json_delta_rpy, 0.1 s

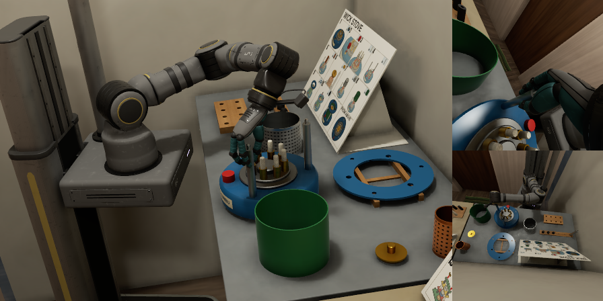R 389 -187 148, 1 0 -100, -76 -65 0, 9, tips 9 28 104, 21 48 106, 4 50 105. Base. Camera 541 -1245 734, -17 87 -46, 99 13 -10

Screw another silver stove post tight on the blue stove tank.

{"arm": {"rotation": {"roll": 0.0, "pitch": 0.0, "yaw": -1.3}, "grip": 0.00, "thumb": {"thumb_x": 0.4, "thumb_y": -1.4, "thumb_z": 0.9}}}
